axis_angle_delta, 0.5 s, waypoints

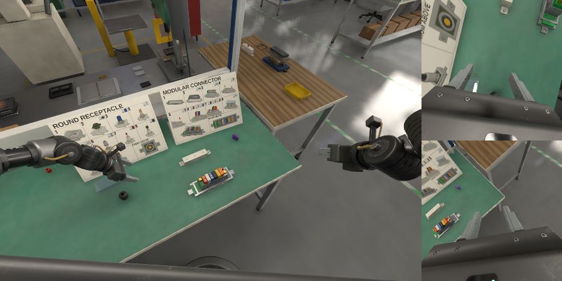R 481 -360 341, 61 0 -79, -1 -100 0, 50. L 500 368 104, 24 -37 -90, -84 -54 0, 80. Base. Head 3 52. Camera 125 5 829, 62 3 -79, 5 -100 0

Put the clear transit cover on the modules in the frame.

right position: 0.0 0.0 0.0
left position: -1.2 11.1 -1.3; rotation: 0.46 0.05 0.88 1.0
base: 0.0 0.0 0.0
